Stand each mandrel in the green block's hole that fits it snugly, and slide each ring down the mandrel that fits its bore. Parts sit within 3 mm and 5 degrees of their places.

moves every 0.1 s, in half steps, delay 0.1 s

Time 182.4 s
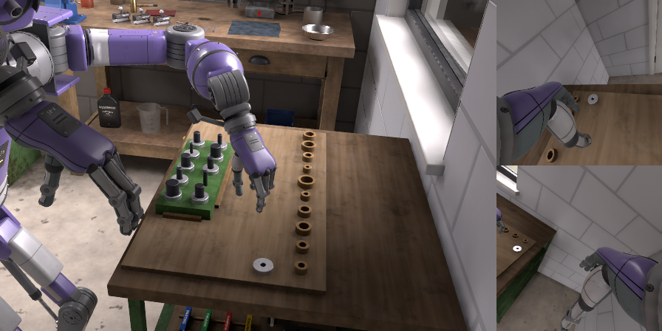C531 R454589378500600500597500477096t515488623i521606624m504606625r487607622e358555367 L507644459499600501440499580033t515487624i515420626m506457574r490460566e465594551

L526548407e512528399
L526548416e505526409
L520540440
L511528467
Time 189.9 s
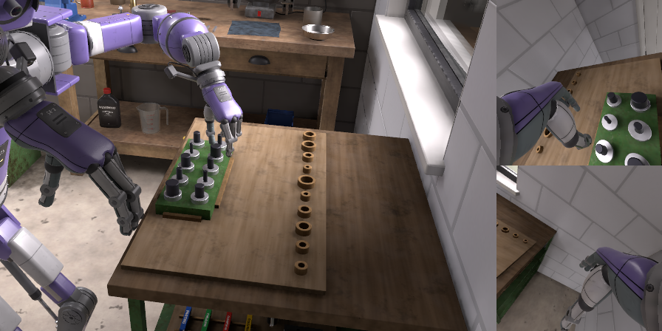C531 R454589378500600500597500477096t515488623i521606624m504606625r487607622e358555367 L491635507500600500440500580036t515488624i515418625m506456573r490460565e438592591

L553430545m500500501e505476496
L548440541
L537460532
L523484520
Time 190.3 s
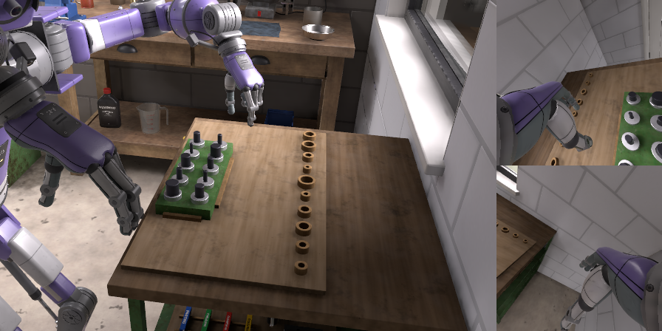C531 R454589378500600500597500477096t515488623i521606624m504606625r487607622e358555367 L502621517500600500440500580040t515490624i515415625m506456574r490460566e439588590

L511494509
hold
hold
hold
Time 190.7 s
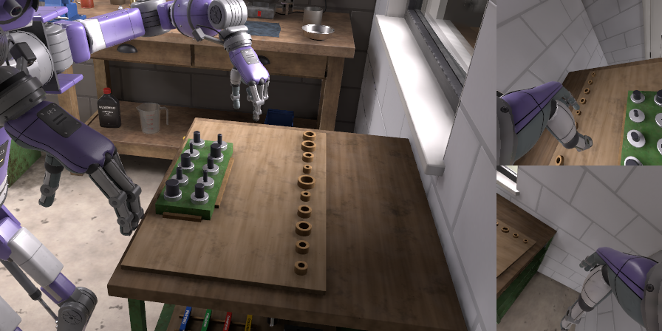C531 R454589378500600500597500477096t515488623i521606624m504606625r487607622e358555367 L504620518500600500440500580040t515490624i515415625m506456574r490460566e440588590

hold
hold
hold
hold
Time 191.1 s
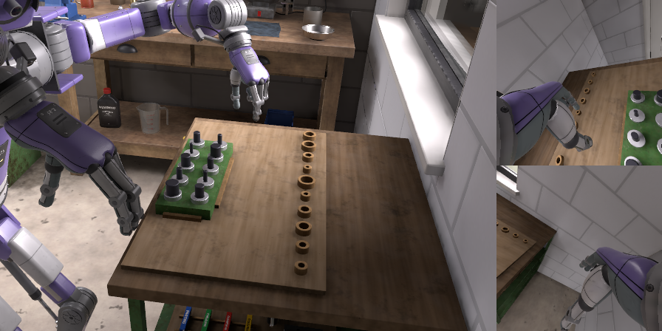C531 R454589378500600500597500477096t515488623i521606624m504606625r487607622e358555367 L504620518500600500440500580040t515490624i515415625m506456574r490460566e440588590

hold
hold
hold
hold
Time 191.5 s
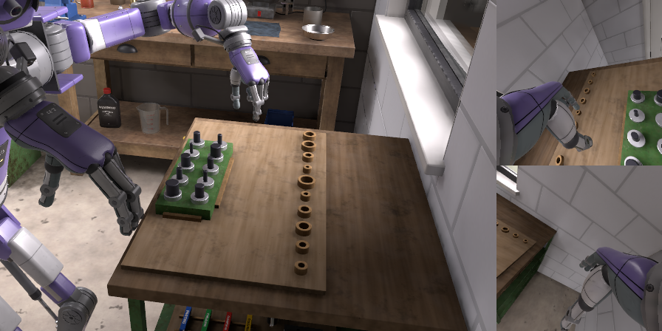C531 R454589378500600500597500477096t515488623i521606624m504606625r487607622e358555367 L504620518500600500440500580040t515490624i515415625m506456574r490460566e440588590

done
